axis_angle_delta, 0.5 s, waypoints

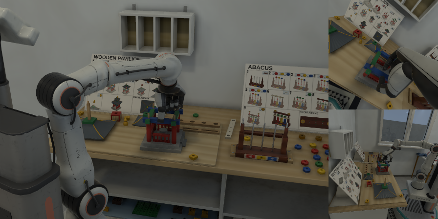R 518 -10 135, -6 4 -100, 93 37 -4, 13, tips 24 42 155, 25 89 157, 9 63 97, -14 59 84, -31 57 78. Base. Camera -636 -694 751, 79 46 -39, 51 -86 1

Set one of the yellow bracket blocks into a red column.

position: 0.0 0.0 1.8; gripper: 1.2; thumb: 0.0 0.1 0.0; index: 0.0 0.1 -0.1; middle: 0.0 -0.1 0.8; ring: 0.0 -0.2 0.8; little: 0.1 -0.1 0.6
